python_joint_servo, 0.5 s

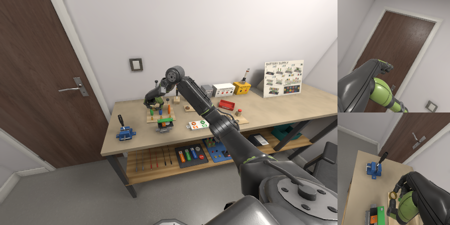R joints 61 30 -32 89 65 -91 -10, 563 -162 1022, 0 0 -100, 68 73 0, 8, tips 17 31 106, 18 62 108, 6 44 67, -10 41 60, -22 41 54. L joints 41 72 10 142 48 -69 112, 413 273 1334, 78 -61 -16, -61 -68 -40, 96, tips 15 12 123, 21 -106 124, 4 -106 125, -13 -107 122, -28 -104 102. Torso joints 409. Base. Head -25 39. Camera 100 -35 1389, 70 -32 -63, -42 -91 0
right.servo_j([1.072, 0.528, -0.558, 1.550, 1.137, -1.589, -0.172])
right.gripper.move(0.008)
right.move_thumb(0.017, 0.031, 0.106)
right.move_index(0.018, 0.062, 0.108)
right.move_middle(0.006, 0.044, 0.067)
right.move_ring(-0.010, 0.041, 0.060)
right.move_little(-0.022, 0.041, 0.054)
left.servo_j([0.715, 1.250, 0.183, 2.473, 0.845, -1.204, 1.963])
left.gripper.move(0.096)
left.move_thumb(0.015, 0.012, 0.123)
left.move_index(0.021, -0.106, 0.124)
left.move_middle(0.004, -0.106, 0.125)
left.move_ring(-0.013, -0.107, 0.122)
left.move_little(-0.028, -0.104, 0.102)
torso.move(0.409)
base.move(0.000, 0.000, 0.000)
head.move(-0.429, 0.682)

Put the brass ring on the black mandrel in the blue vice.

right.servo_j([1.249, 0.218, -0.669, 1.176, 1.165, -1.540, -0.440])
right.gripper.move(0.000)
right.move_thumb(0.017, 0.033, 0.105)
right.move_index(0.019, 0.058, 0.106)
right.move_ring(-0.010, 0.042, 0.059)
right.move_little(-0.021, 0.041, 0.053)
left.servo_j([0.712, 1.250, 0.187, 2.474, 0.847, -1.205, 1.962])
